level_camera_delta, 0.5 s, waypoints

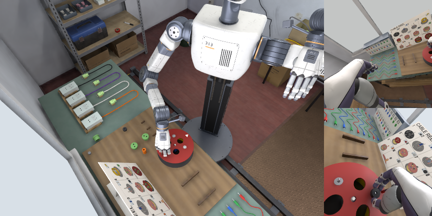R -45 1071 495, 0 100 0, 1 0 -100, 22, tips 13 28 124, 24 65 126, 6 65 125, -10 40 63, -22 39 57. L 422 609 523, 0 100 0, 46 0 89, 96, tips 15 12 123, 21 -106 124, 4 -106 125, -13 -107 122, -28 -104 102. Base. Camera 1177, -5 81 58, 100 7 0

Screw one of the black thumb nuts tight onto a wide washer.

R500501500500413501508t501497500i500506500m500504500r500500502l501500502 L500500499 B500500500
